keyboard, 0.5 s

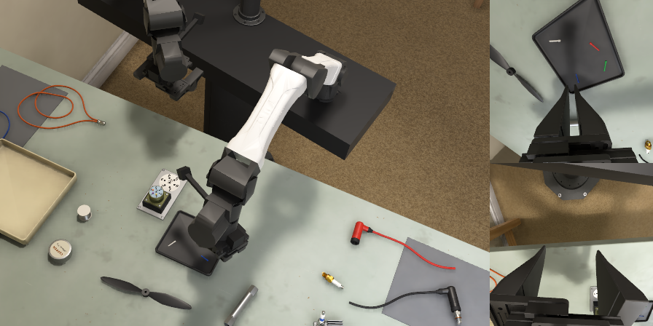R -67 1115 993, 3 100 3, 83 -1 -56, 75. L -2 1156 588, -9 98 -15, 74 17 65, 9. Camera 1225, 6 82 56, 100 -8 0

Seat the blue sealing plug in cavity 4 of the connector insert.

L> d16 f31 s16 i8 q11 l3
